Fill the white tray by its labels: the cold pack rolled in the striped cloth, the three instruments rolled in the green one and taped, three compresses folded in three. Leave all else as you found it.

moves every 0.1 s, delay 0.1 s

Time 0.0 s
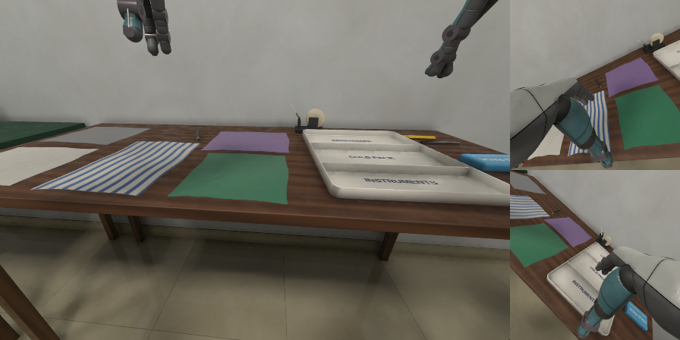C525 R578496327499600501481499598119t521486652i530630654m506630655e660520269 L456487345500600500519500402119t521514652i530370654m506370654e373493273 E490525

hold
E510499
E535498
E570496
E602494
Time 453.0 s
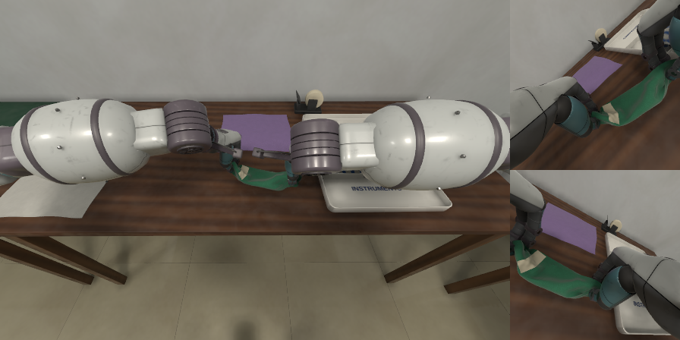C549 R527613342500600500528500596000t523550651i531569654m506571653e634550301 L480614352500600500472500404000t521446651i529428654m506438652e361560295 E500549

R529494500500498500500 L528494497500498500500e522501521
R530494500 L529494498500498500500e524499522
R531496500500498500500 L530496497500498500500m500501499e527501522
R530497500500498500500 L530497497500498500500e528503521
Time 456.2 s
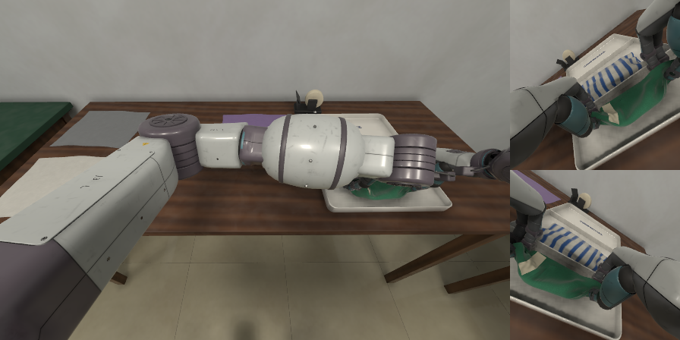C549 R620621342500600500504500600000t523550651i531569654m506571653e672540217 L572622341500600500497500400000t521446651i529428655m506439651e456572328 E500549

R500508499 L500508500
hold
Rm500494498
hold
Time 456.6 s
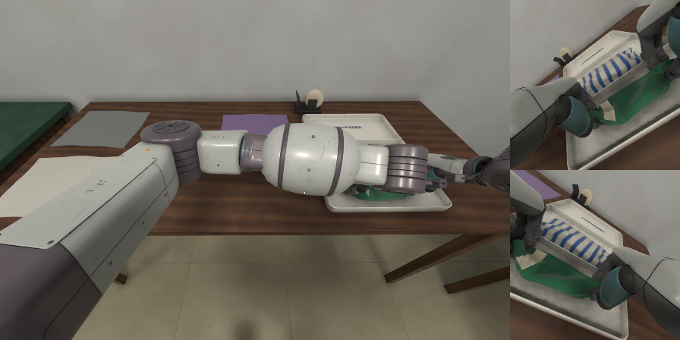C549 R621625342500600500504500600000t523550651i531569654m506571653e672540217 L572626341500600500497500400000t521446651i529428654m506439651e456575327 E500549

hold
Rt501511496i499492497m500496498 Lt502491496i500512496m500497501
Rt499499500i499500500m500501500 Lt501504501i501503499m500490503
Rt499491502i499506501m500505501 Lt500513502i501496500m500490502
Rt499490502i500507501m500505501 Lt500514502i500495500m500490502
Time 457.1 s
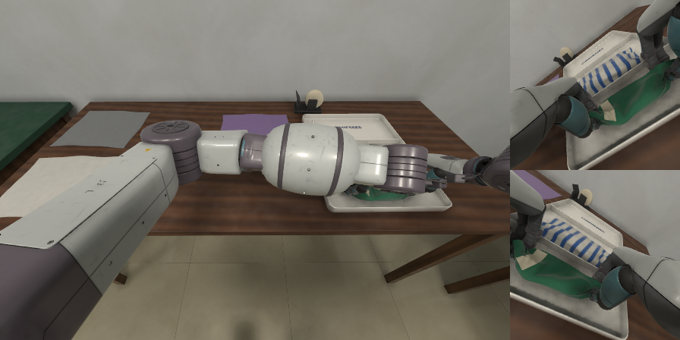C549 R621625342500600500504500600002t522548652i530570654m506572654e672540217 L572626341500600500497500400000t521448651i530429654m506433653e456575327 E500549

Rt499490502m500504501 Lt500512502i500494501m500493502
Rt500496501 Lt500505501i500498500m500495501
Rt500499500 Lt500501500i500499500
Li500499500
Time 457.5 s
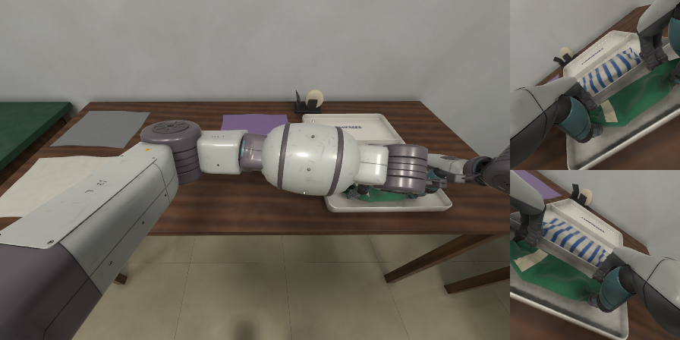C549 R621625342500600500504500600017t521539654i530577655m506576655e672540217 L572626341500600500497500400017t521461653i530424655m506425655e456575327 E500549

Rt500497500i500504500m500504500 Lt500504500i500496500m500496500
Rt500493500i500507500m500507500 Lt500507500i500493500m500493500
Rt500494500i500506500 Lt500507500
Lt500506500
Lt500502500
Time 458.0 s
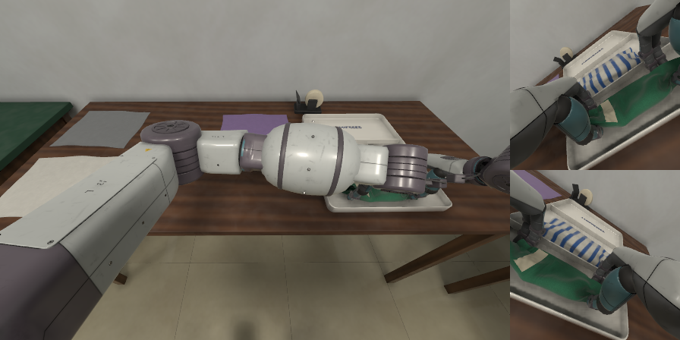C549 R621625342500600500504500600028t521534653i530582655m506582655e672540217 L572626341500600500497500400028t521466653i530418654m506418654e456575327 E500549

Lt500499500
Lt500499500
Rt500499500 Lt500501500i500498500m500498500
Rt500496500i500504500m500504500 Lt500505500i500495500m500495500
Rt500495500i500505500m500505500
hold
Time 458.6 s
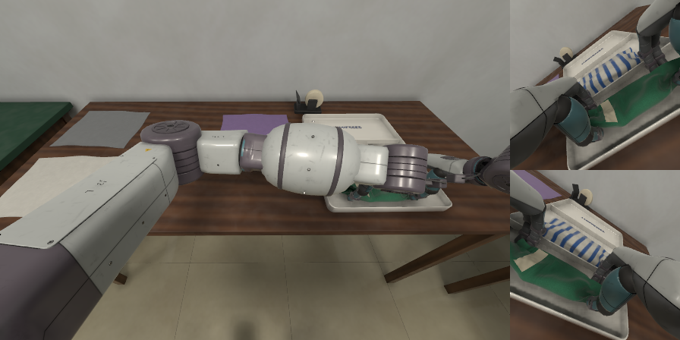C549 R621625342500600500504500600031t521532653i530584655m506584655e672540217 L572626341500600500497500400034t521469653i530415654m506415654e456575327 E500549

hold
hold
Lt500501500i500499500m500499500
R501499500t500498500i500501500m500501500 L499500500
R502499500 L497499500
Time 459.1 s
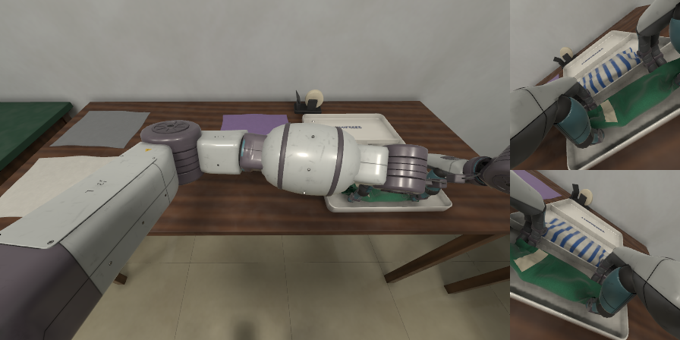C549 R621625342500600500504500600040t521528653i530588655m506588655e672540217 L572626341500600500497500400041t521473653i530411654m506411655e456575327 E500549

R504497501 L495497500
R506495501 L494494500
R508490500 L493490500e495492503
R508486500i500501500m500501500 L492487500t500502500i500498500m500498500
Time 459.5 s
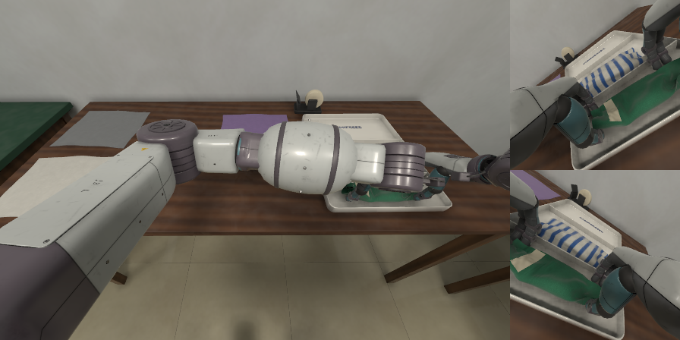C549 R622624342500600500504500600042t521527653i530589655m506589655e672540217 L570625341500600500497500400042t521473653i530411655m506411655e454574327 E500549

R508481500t501498500i500502500m500502500 L492481500
R506476500t501499500i500501500m500501500 L493476500
R505472500t500496500i500503500m500503500 L495472500t501503500i500497500m500497500
R503472500t500499500i500501500m500501500 L497472500t501502500i500499500m500498500e500483504
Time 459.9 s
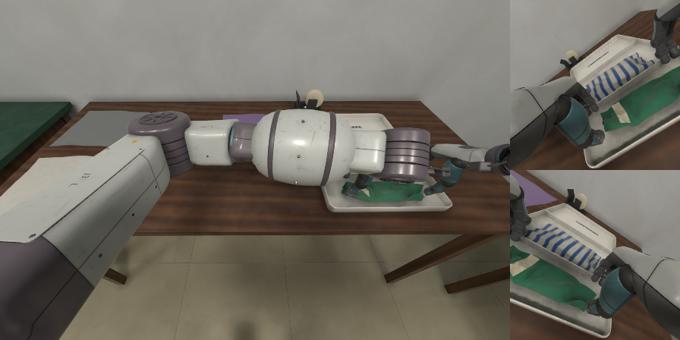C549 R625615342500600500504500600045t521526653i530590655m505591655e672539213 L567616341500600500496500400045t521475653i530409655m506409655e451570329 E500549

R502476500t500496500i500504500m500504500 L499476500t500504500i500496500m500496500e501482504
R500482500t500497500 L500481500t500503500e502480504
R500491500 L501491499e502486503
hold
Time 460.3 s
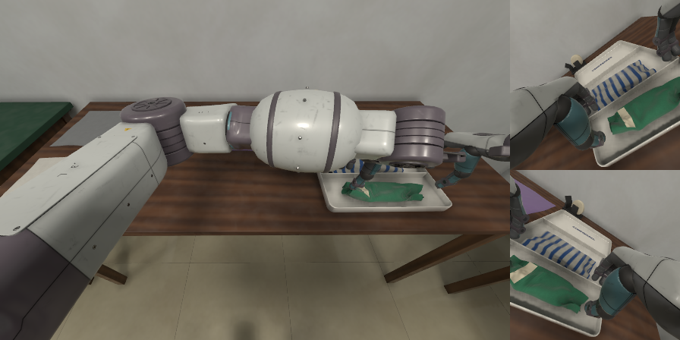C549 R626606342500600500504500600052t521522653i530594655m505594655e672539211 L566607341500600500497500400053t521478653i530405655m506405655e451564330 E500549

L500500500
hold
hold
hold
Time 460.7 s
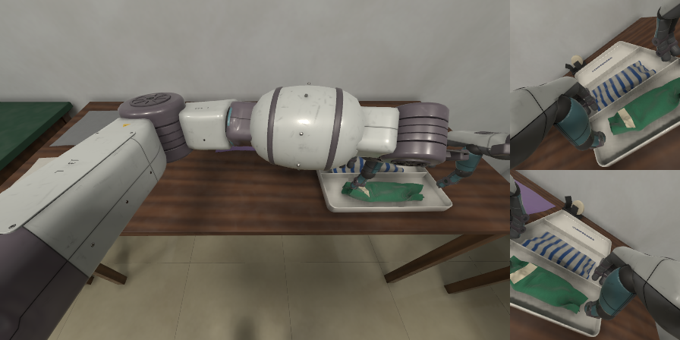C549 R626605342500600500504500600053t521521653i530595655m505595655e672539211 L566607341500600500497500400054t521479653i530405655m506405655e451561331 E500549

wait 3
B497498500
B488492500
B474484501
B462476501
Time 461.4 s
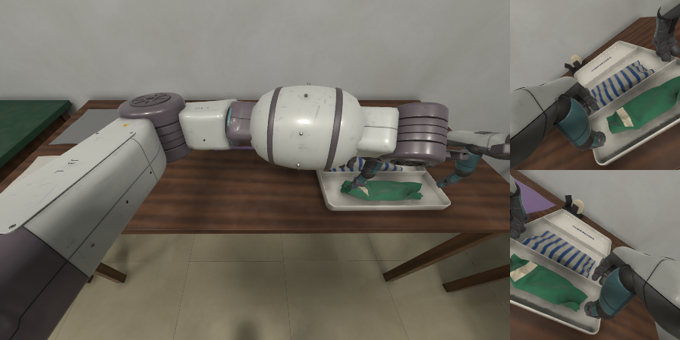C549 R626606342500600499504501600053t521521653i530595655m505595655e672538211 L567607340500600500497500400054t521479653i530405655m506405655e451561330 E500549

B453470501
B450468500
B452469501
L499501501 B459473501
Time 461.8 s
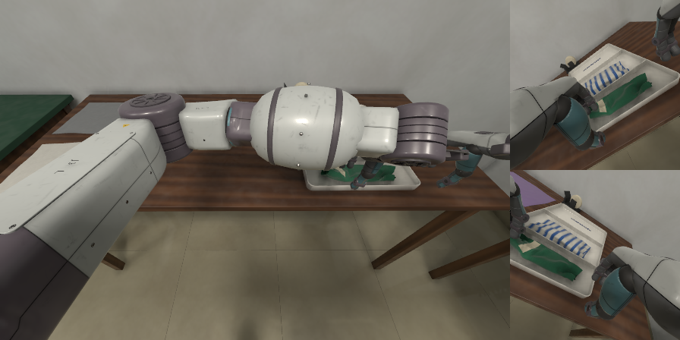C549 R626605342500600500504500600053t521521653i530595655m505595655e670539215 L566607341500600500496500400054t521479653i530405655m506405655e449562334 E500549

B469480501
B482489501
hold
hold
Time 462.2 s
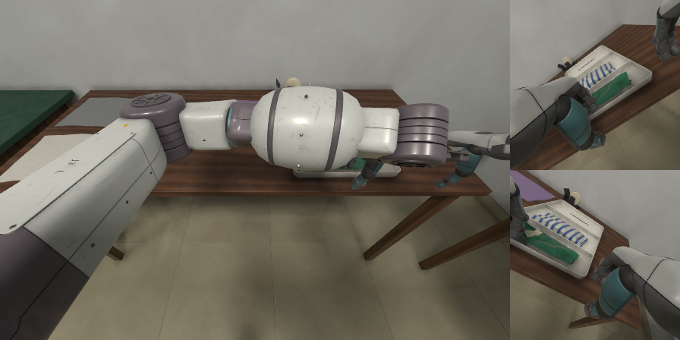C548 R626605342500600500504500600053t521521653i530595655m505595655e671539213 L566607341500600501497501400054t521479653i530405655m506405655e450562332 E500549

hold
hold
hold
hold
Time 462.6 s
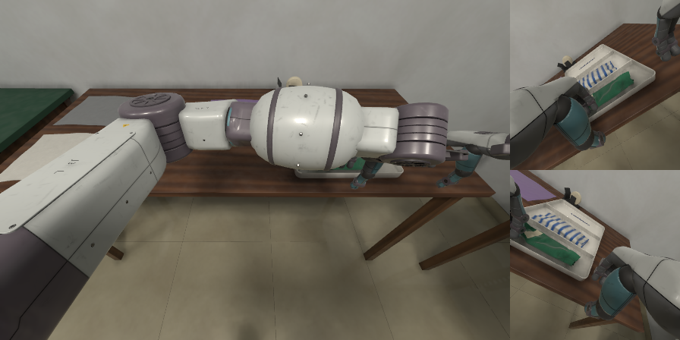C549 R626606342500600500504500600053t521521653i530595655m505595655e672538211 L566607341500600500497500400054t521479653i530405655m506405655e451561330 E500549

hold
hold
R494499506 L494499506
R488497511500499500500 L488498512i500501500m500501500
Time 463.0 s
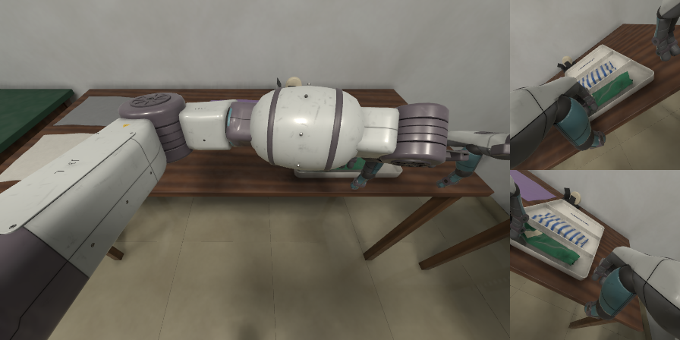C549 R626605342500600500504500600053t521521653i530595655m505595655e672539211 L566607341500600500497500400054t521479653i530405655m506405655e451562331 E500549

R479496518499498500500 L480496521499501500500
R473495524i500499500 L474496528t500499500i499500500
R467494529499498500500 L468496533499501500500i500501500e465493500
R465494531499498500500t500501500m500499500 L466496533499501500500m500501500e463492499
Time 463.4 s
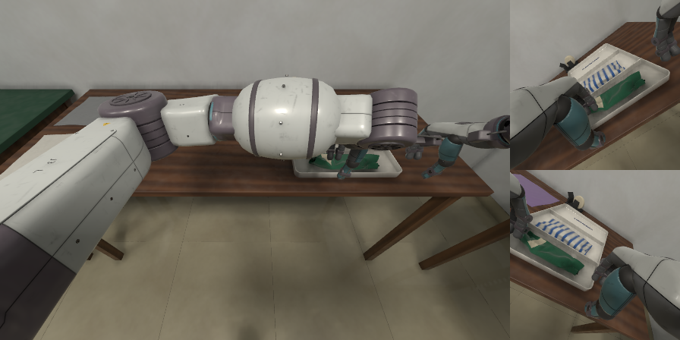C549 R618604349500600499502501600053t521521653i530595655m505595655e671539222 L559606348500600500496500400053t521479653i530405655m506406655e442561331 E500549

R464494530499497500500 L465495533499501500500e462494498
R463495529499497499500i500499500 L465496532498501499500t500499500i500501500e463497496
R463496529499498500500 L464497531e465497495
R462497529499498500500t500501500m500499500 L464498531499500500500i500501500e466496494
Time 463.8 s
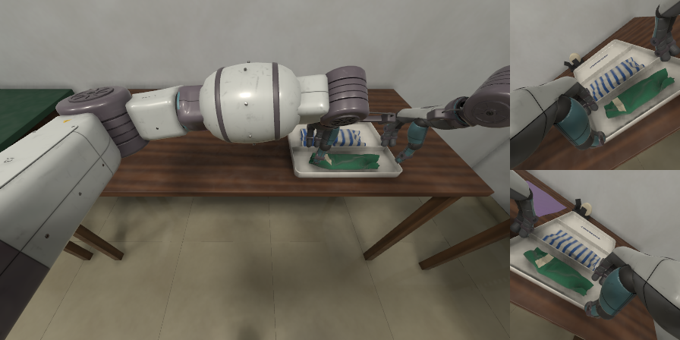C549 R602601363500600497498503600051t521522653i530594655m505594655e669541241 L543604363500600497494497400051t521478653i530406655m506406655e427558330 E500549

R462500527499498500500 L464500530499500500500e469496494
R461500527499498500500t500501500 L463500529498501500500t500499500i500501500m500501500
R460501526498499500500e481501546 L462500527t500497500i500502500
R459501526498499499500t500501500i500499500m500499500e479498546 L462500526499501500500t500499500i500501500
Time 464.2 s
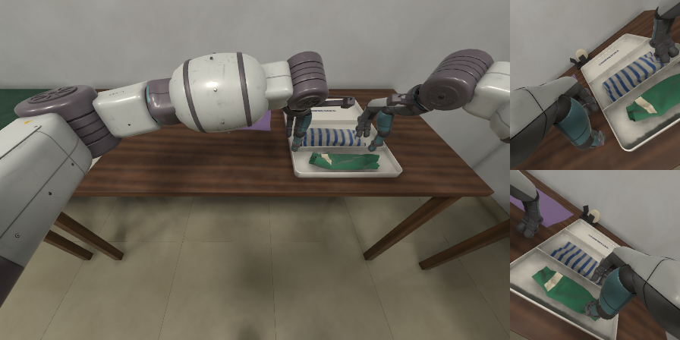C549 R586601374500600495496505600050t521523653i530593655m505593655e663542260 L528604375500600495493495400050t522477653i530407655m506407655e414557327 E500549

R458501525499499499500 L461501525498500500500t500498500i500502500m500501500
R458501524499498500500t500501500 L460502525498500500500t500501500i499500500
R458501524499498500500t500501500 L460501525498501500500t499500500i500499500e472497489
R458502524499499500500t500501500i500499500m500499500 L460502524i501500500e474496489
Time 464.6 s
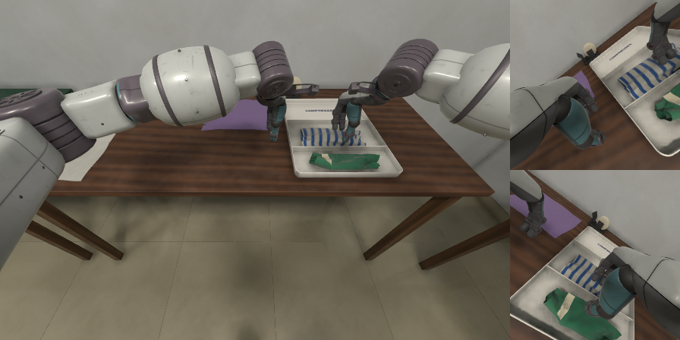C549 R568601384500600492494508599049t521523653i530592655m506592655e653541278 L511604385499600492492492401047t522476653i529409655m506408654e402557323 E500549

R457502523499499500500t500501500 L460502524499500500500t500499500i501500500e475496489
R457503523498499500500t500501500 L460504523498500500500i500501500m500501500e477500489
R458503524 L461503524t501497500i499502500e480499490
R458503524499499500500t500501500i500499500m500499500 L462502524498501500500t500499500i499501500e482499491
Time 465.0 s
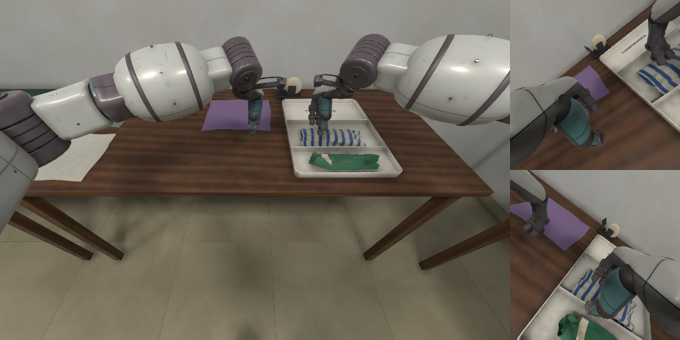C549 R551603394501599489492511599047t521524653i530591655m506591655e641542295 L495605395499599490492490401046t521475653i530409655m506408654e392556319 E500549

R459503524499498500500 L463502524t500497500i500502500m500501500e484498492
R459504524499498500500t500501500 L463503523498501500500t500501500i501500500m499500500e486499492
R461503526499499500500 L464503524t500501500i501500500m500501500e488498493
R462505526499499499500t500501500i500499500m500499500 L466505525499500500500t500501500m499500500
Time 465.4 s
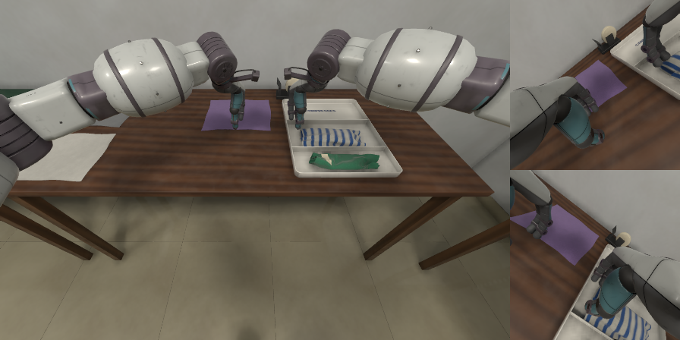C549 R533604403501599487490513599045t522525653i530591655m506591655e626543308 L479606404499599487490487401044t521474653i530410655m506409654e385555315 E500549

R463507527498499499500t500501500 L468507525498500500500t500499500i499500500m500501500
R464509528498500500500t500502500i500499500 L469508526497500500500i499501500m500501500
R466514529498500500500m500499500e457505523 L469511526497500500500t500497500i499502500
R467518529498500500500i500499500e454506522 L471514526498500500500t500493499i500505499m500502499
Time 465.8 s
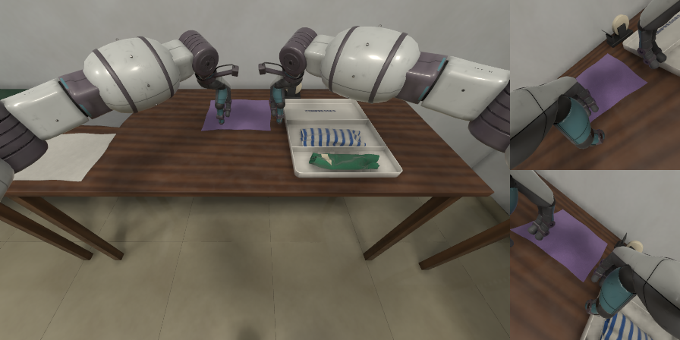C549 R518607414502599483490517598043t522526653i530590655m506590655e608545320 L466609415499599483490483402043t521474653i530410655m506410654e384556314 E500549

R469519529498500500500e456508518 L474515524498500501500t500499500i500501500m500501500
R472519526499500500500e459509515 L477515523
R479517520 L483513517499500500500
R486511515500500500500 L488508512499500500500
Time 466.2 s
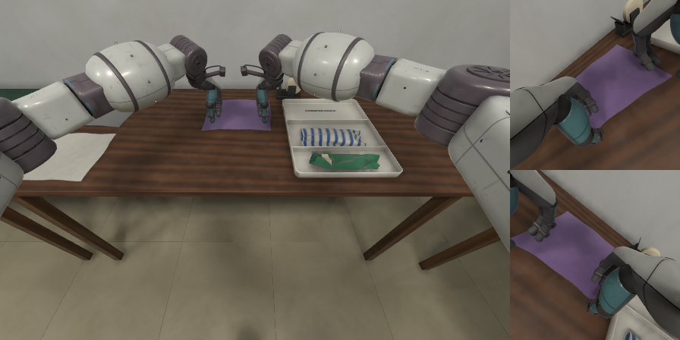C549 R506615425502598479489521597042t522527653i530589655m506589655e590547327 L455616424498598480490480403039t521471653i530412654m506411654e386557315 E500549

R494505508 L494504506
L498501502
hold
hold
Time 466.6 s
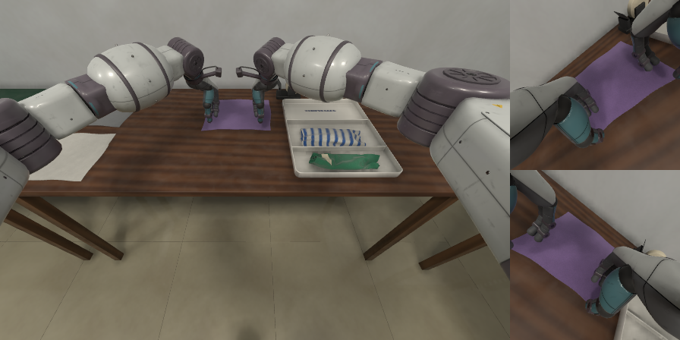C549 R503617428502598479489521597042t522527653i530589655m506589655e583549329 L453617427498598479490479403040t521472653i530412655m506411654e387558316 E500549

hold
hold
R500502500 L500503500
R500505499 L500505500
R500508499 L500508499
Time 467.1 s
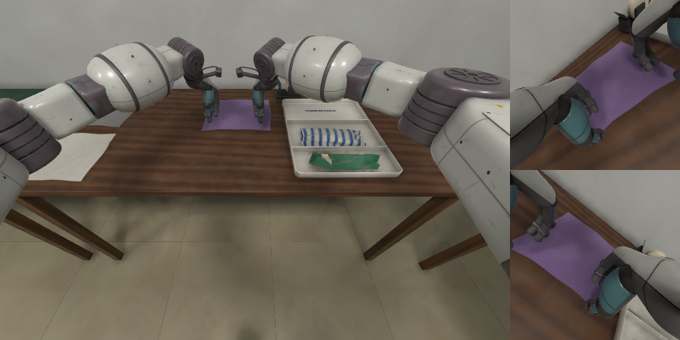C549 R503617428502598479489521597042t522527653i530589655m506589655e583549329 L453617427498598479490479403040t521472653i530412655m506411654e387558316 E500549

R500510499 L500510499
R500512499 L500513500e500502499
R499514498 L500514500
R500513499 L500513500
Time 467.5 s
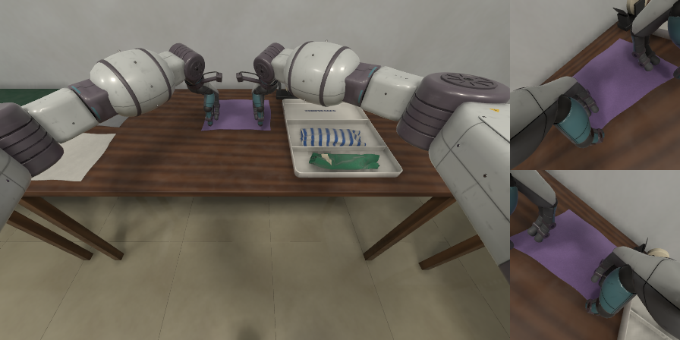C549 R503621428502598479489521597042t522527653i530589655m506589655e583552329 L453622426498598479490479403040t521472653i530412655m506411654e387560316 E500549

R500512499 L500512500
R500509500 L500509500
R500507500 L500507500
hold
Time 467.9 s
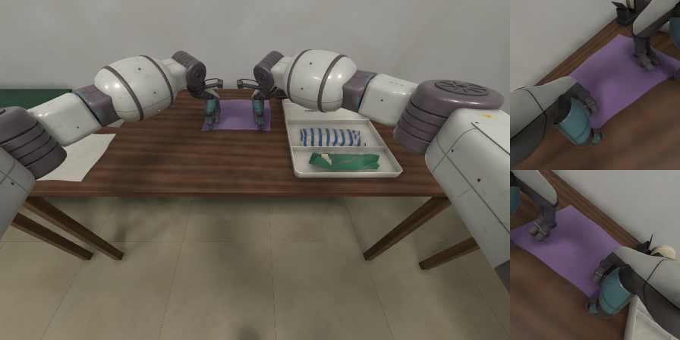C549 R503626427502598479489521597041t522527653i530588655m506589655e583554329 L453626426498598479490479403040t521472653i530412655m506411654e388562315 E500549

hold
R500505495 L500504495
R501505489i500501500 L501504489i501499500
R502505482e514498496 L501504482
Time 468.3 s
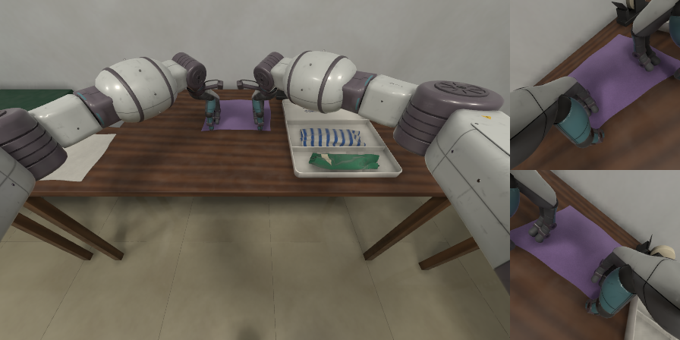C549 R503626428502598480489520597041t522527653i530588655m506589655e583554329 L453627427498598480490480403040t521472653i529412654m506411654e387562315 E500549

R503505477 L501503477
R503504473 L502503473i500498501
R503504470 L502504471
R504504469 L503504470e482499488
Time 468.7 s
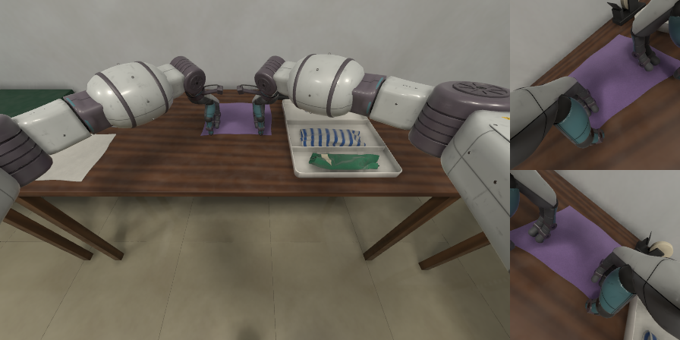C549 R504626419502598481489519598041t522527653i530588654m506589655e591554327 L453627418498598480490480402040t521472653i530412654m506411654e381563311 E500549

R504504469 L502504469
R503505470e519498492 L502504469
R503504470e517496493 L502504469
R504504469 L502504469
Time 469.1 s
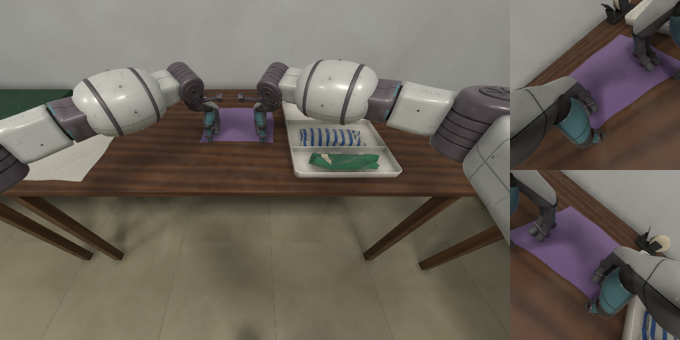C549 R505626407502598481489519598041t522527653i530588654m506589655e599554323 L455626406498598481490481402041t521472653i530411655m506411654e374563306 E500549

R503504469 L502505469i500501500
R504504470 L502505470
R503505470 L502505470e488498490
R504505469 L502504469
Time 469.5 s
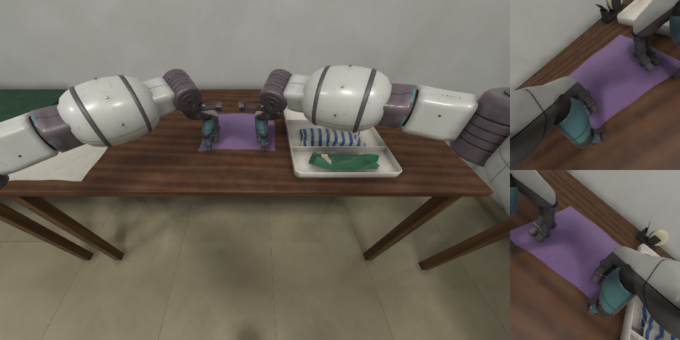C549 R506626395502598481489519598041t522527653i530588654m506589655e607553320 L456626394498598481490481402041t521472653i530412655m506411654e368563301 E500549

R503504469499500499500e514499492 L502504469499500500500
R503504469i500501501m500499500e514498492 L502504469
R503504469499500500500m500499499e513500492 L502504469500500501500
R504505469499500500500e512502492 L502504469
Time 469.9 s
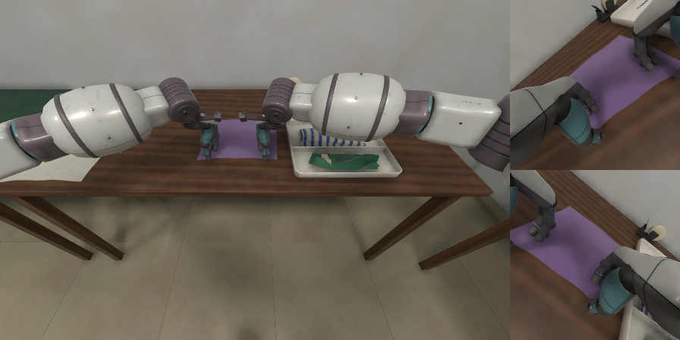C549 R507626383502598482489518598041t522527653i530589655m506589655e613553317 L457626381499598482490482402040t521472653i530412655m506411654e362563296 E500549

R504505469e512502492 L502504469
R504505469499500499500m500501501e512501492 L501504469499500500500
R503505469499500499500m500501501e512502492 L501505469500500500500i500499500
R503505468e509503493 L502505469
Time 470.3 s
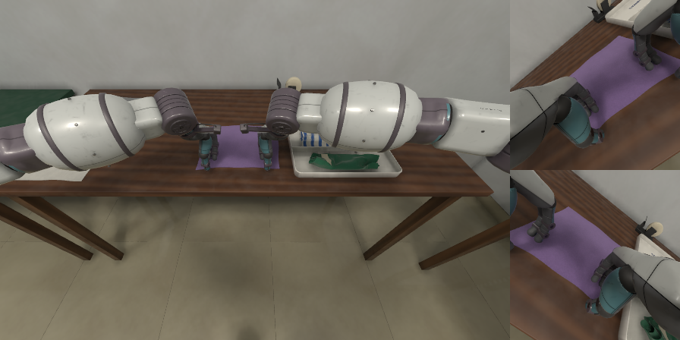C549 R508626371501599484489516598041t522527653i530589655m506588654e618553313 L458626369498599483490483402040t521472653i530412655m506411654e357563291 E500549

R503505469499500500500i500499500e510503492 L502505469499500500500
R503506471e509502493 L502505471499500500500
R503505474499500499500 L501505473
R503505479i499499500 L501505478
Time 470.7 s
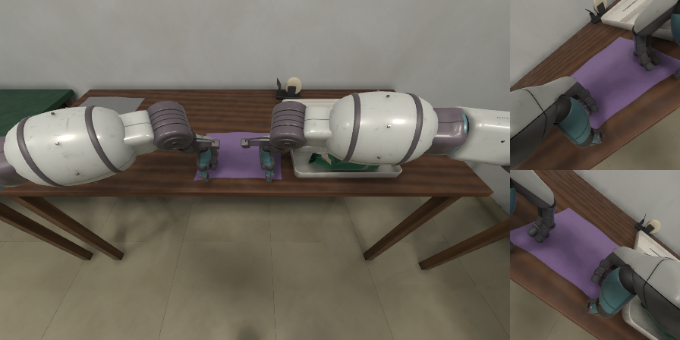C549 R509626359501599485489515598042t522527653i530589655m506589655e623554310 L459627358499599485490485402041t521472653i530411654m506411654e353563286 E500549

R502505485i499499499 L500505484i500501500
R502505491 L500505492499500501500
hold
hold
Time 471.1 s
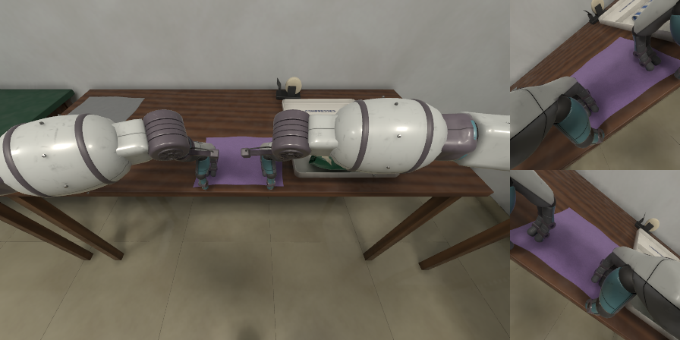C549 R510626353502599485489515598041t522527653i529588654m506589654e624555308 L460627351499599486490486402041t521472653i530411654m506411654e352564283 E500549

R501504499499500500500 L499504499
Li500501501
Ri500500501
Rt500501500 L499505498
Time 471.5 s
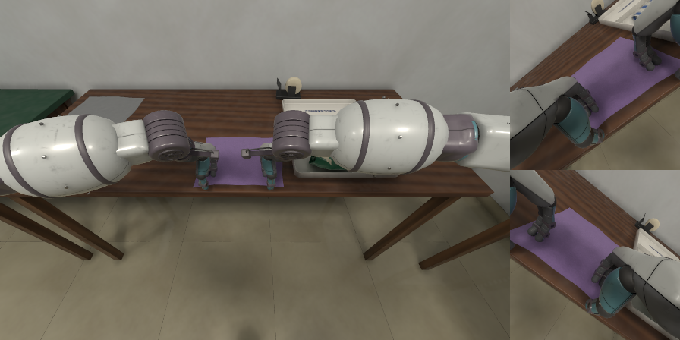C549 R510626353501599486489514598041t522527653i529588654m506588654e625555308 L460627351499599486490486401041t521472653i530411654m506411654e352564283 E500549

R501506495504500500500 L499506494502500500500
R501507489509500501500 L499507489506500500500
R501509486513500501500m500499500 L498509486511500499500
R501510486515500501500i501500500e506513492 L498510487515500499500i500501499
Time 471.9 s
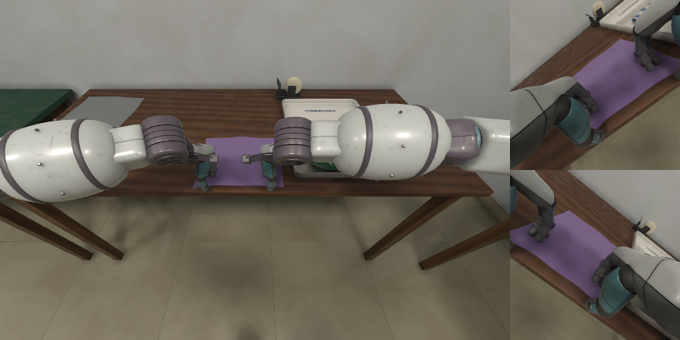C549 R510626351501600493489507599040t522528653i529588655m506589655e626556307 L460627349499600491490491401040t521472653i530412655m506411654e351564281 E500549

R501511488516500501500i501499500e505515492 L498511488517500499500
R501511489516501501500m501500500e505519492 L498511489517500499500
R501511490515501502500e503520492 L499511490516500498500m500501500
R501511491514500502500i500498499m500499500e502519492 L499510491515499498500m500500501
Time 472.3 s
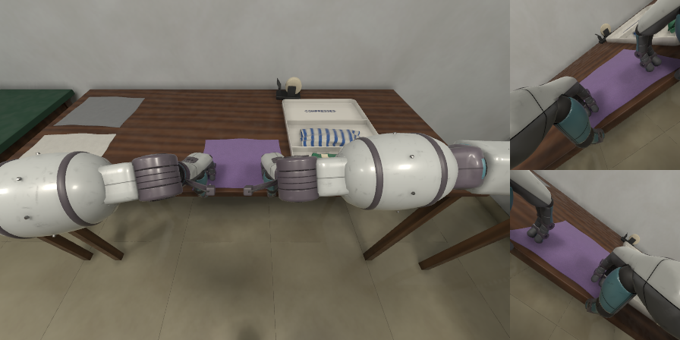C549 R510628348499599514489486598041t522528653i530589655m506589654e628562304 L460629346501599512490512401041t521472653i530411654m506411654e346569273 E500549

R500511493514500502500e501519493 L499510493514499498500t500498500m500501500
R500510494513500501500t500502500i499497500m500499500 L500510494514500498500t501493499i500503500m500503500
R500509495511500501500t500504499i499498500 L500509496512500499500t500498500i500502500m500501500
R500508497510500501500t500510498i499494499m500496499 L500508497511500499500t500498500m500502500
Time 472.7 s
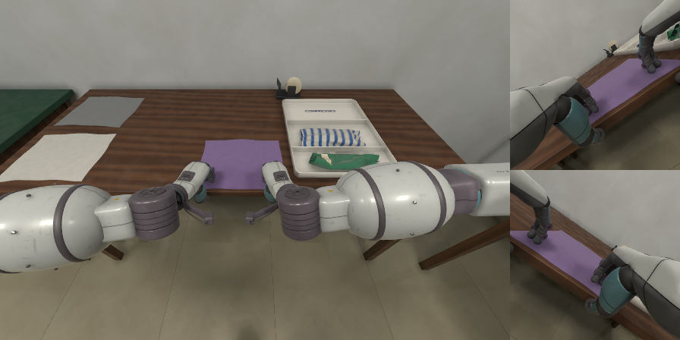C549 R510630346496593537490462592041t522528653i530588654m506592655e629569301 L459631344504593537491537408040t522470653i530412654m505408655e344575266 E500549

R500507498509500501500t499502500i500497500m499500500 L500507498509500499500t500492499i500507499m500505499e499508492
R500506498508500501500t499500500i500497500m500499500 L500505498509500499500t500499500i500503500m500504500e499506494
R500505498508500501500t500502500i500496500m500498500 L500505498508500499500t500498500i500499500m501500500
R500505498508500501500t500504499i500495499 L500505497508500499500t500498500i500502500m500501500
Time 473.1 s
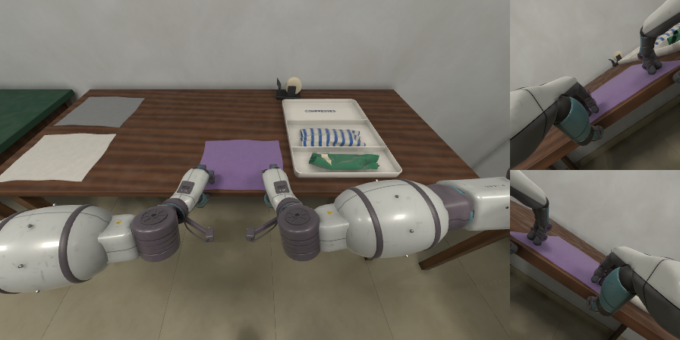C549 R510632345495586550491450586036t521532653i530588655m506591654e629575299 L460632343505586550491551414033t522466653i530414654m505411654e344578262 E500549

R500504497508500501500t501505499i500493498m500497499e498509498 L499504497508500499500t500496499i500504499
R500504497508500501500t501503500i500495499m500498500e498508498 L499503497508500499500
R500503497507500501500m500499500e498508498 L500502497507500499500m500502499
R500502497506500501500i500497500 L500502497506500499500
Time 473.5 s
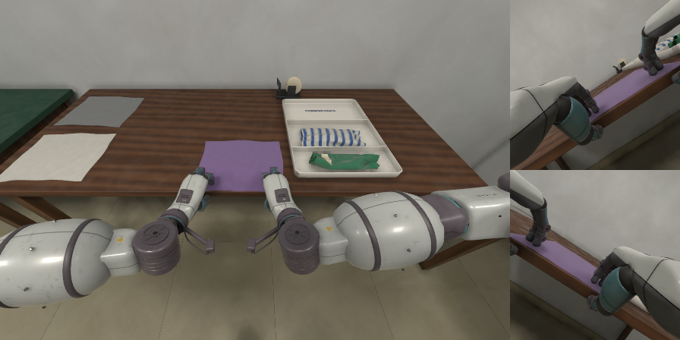C549 R510632344493580560491440579031t521535652i530585654m506588654e628578297 L460632342506580560492560421031t522464652i530414654m506412654e344582259 E500549

R500502497505500500500t500502500i500497500m500499500 L500501497506500499500
R500502497505500500500i500496500 L500501497505500500500t500498500i500502500
R500501497505500500500t500502500m500498500 L500501497505500500500t500498500i500502500m500501500
R500501497505500500500t500503499i500495499m500498500 L500501497505500500500t500497500i500502500
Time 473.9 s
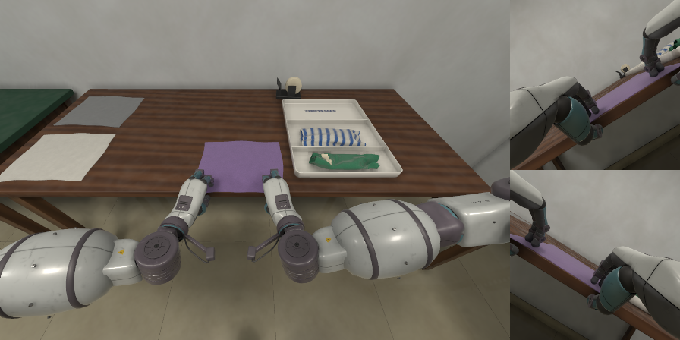C549 R510632343493575566492433574028t522537653i530584655m506587654e628581296 L460632341507575566493567426027t522462652i530417654m506413654e344584257 E500549

Rt500504499i500495499m500498500 Lt499503501i500500501m500501501
Rt500497501i500499500m500500501 Lt499501501i500503501m500504501
Rt500499501i500501500m500497500 Lt500500501m500508500
Rt500500501m500493500 Li500505500m500510500
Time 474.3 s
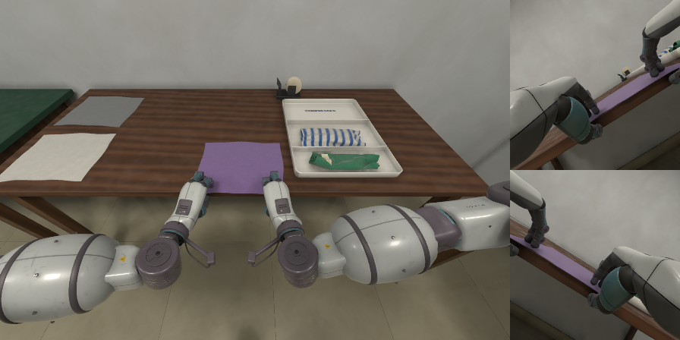C549 R510632342493572570492430571023t522540652i530581654m506585654e628583296 L460632340507572570493570429026t522462652i530417654m506414654e344585256 E500549

Rt500503500m500495500 Lt500497501i500506500m500505500
Ri500501500m500495500 Lm500505500
Rt500503499i500498500m500498499 Lt500493498i500507498m500504498
Rt501510497i500493498m500495498 Lt501489497i500511497m500507498
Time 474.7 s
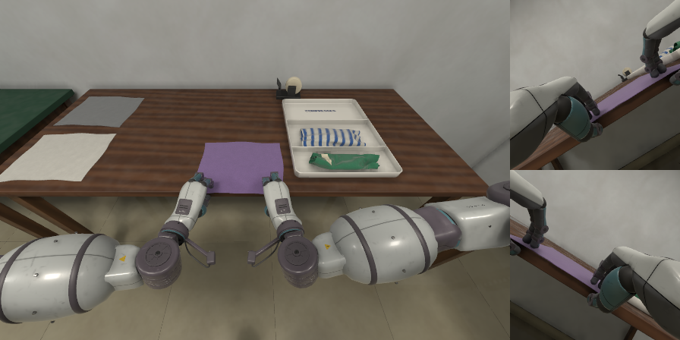C549 R510632342493571570492430571022t522540653i530582654m506582655e627583296 L460632340507571570493570429019t522460654i530421656m506420655e344585256 E500549

Rt500504499i500496500m500497499 Lt500500499i500504499m500505499
Ri500498500 Lt500502501i500503500
Lt499503501i500501500
Li500502499
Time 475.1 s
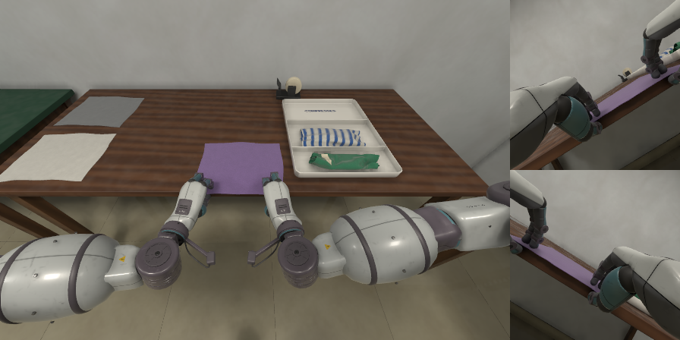C549 R510632342493571570492430571017t522543652i530579654m506581655e627583296 L460631340507571570493570429016t521459653i530424655m505423655e344585257 E500549

Lm501504499
Li499503499
hold
Lm500505499
Li500503500
hold
Lm500505498
hold
Lm501506498
hold
Li501503499
Lt500499500
Lm500506498
hold
hold
Lt501499499
Li499502499m500506497
hold
Lm499506497
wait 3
